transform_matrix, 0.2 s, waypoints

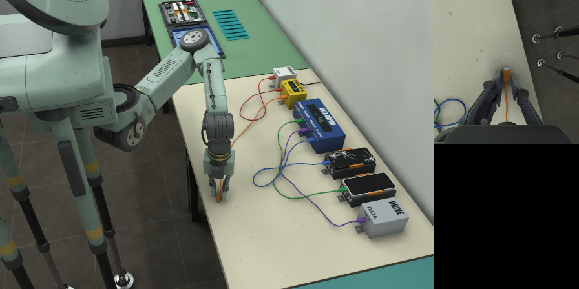R 477 -141 18, 0 0 -100, -94 34 0, 17. Base. Camera 256 -994 972, 18 73 -66, 97 -24 0
matrix: -0.344 -0.939 0.000 0.477 -0.939 0.344 0.000 -0.141 0.000 0.000 -1.000 0.018; gripper: 0.017
base: 0.000 0.000 0.000

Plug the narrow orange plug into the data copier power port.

matrix: -0.344 -0.939 0.000 0.477 -0.939 0.344 -0.001 -0.141 0.001 0.000 -1.000 0.016; gripper: 0.000
